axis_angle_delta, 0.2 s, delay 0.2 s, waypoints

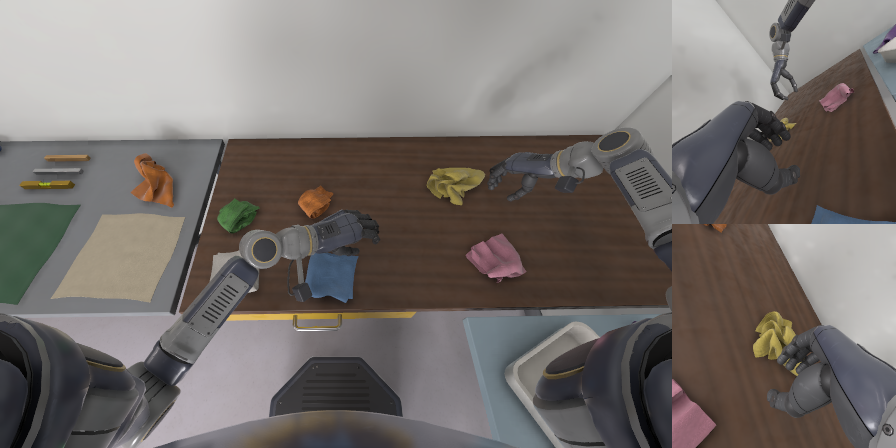R 562 -438 911, 1 1 -100, 76 65 2, 36, tips 15 22 124, 21 73 126, 4 72 125, -12 73 121, -28 75 109. L 397 -65 921, 21 -52 -83, -31 77 -56, 36, tips 15 -22 124, 21 -72 125, 4 -72 125, -12 -73 122, -28 -74 109. Base. Head 0 57. Camera 103 -2 1470, 54 0 -84, 0 -100 0

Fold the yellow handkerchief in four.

right position: 0.8 1.2 -0.8; rotation: -0.97 -0.25 -0.04 0.1; gripper: 3.6; thumb: 0.0 0.0 0.0; index: 0.0 0.0 0.0; middle: 0.0 0.1 0.0; ring: 0.0 0.0 0.0; little: 0.0 0.0 0.0
left position: -0.1 0.0 0.0; rotation: 0.99 -0.11 -0.01 0.4; thumb: 0.0 0.0 0.0; index: 0.0 0.0 0.0; middle: 0.0 0.0 0.0; ring: 0.0 0.0 0.0; little: 0.0 0.0 0.0
base: 0.1 0.1 0.0
